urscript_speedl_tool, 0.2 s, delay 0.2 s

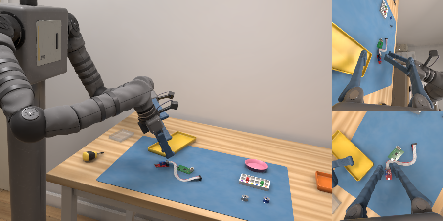R 55 484 1060, 47 85 22, 34 5 -94, 28. L 45 436 1163, 44 42 -79, -19 -82 -54, 124. Camera 548, 3 30 95, 99 -10 0

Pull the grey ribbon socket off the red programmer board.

speedl(in_tool([-0.001, -0.002, -0.001, -0.01, 0.00, 0.02]), a=5) # right
rq_move(197) # right
speedl(in_tool([0.005, 0.002, 0.004, -0.01, -0.01, -0.05]), a=5) # left
rq_move(0) # left
